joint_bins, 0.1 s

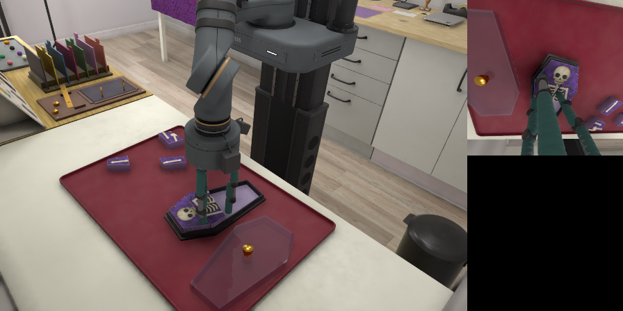R joints 6 -51 58 84 -11 43 -15, 521 291 44, 0 0 -100, 76 -65 0, 55. Torso joints 886. Camera 874 706 585, -56 -57 -60, -73 68 4

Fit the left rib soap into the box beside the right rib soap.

129 128 126 130 128 129 128 109 128
